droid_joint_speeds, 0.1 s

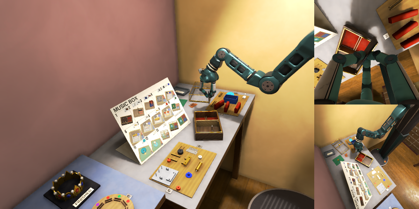R joints -2 25 97 19 -88 153, 552 50 154, -2 -1 -100, -83 -56 2, 0, tips 0 -11 151, 6 4 150, -5 3 151. Torso joints 763. Base. Camera -16 1024 734, 63 -61 -48, -73 -67 -10

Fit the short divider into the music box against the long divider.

[-0.22, -0.14, -0.35, 0.01, 0.45, -0.17, 0.94, 0.000, 0.000, 0.000, 0.000, 0.000, 0.000, 0.000, 0.000, 0.000, 0.000, 0.000, 0.000, 0.00]
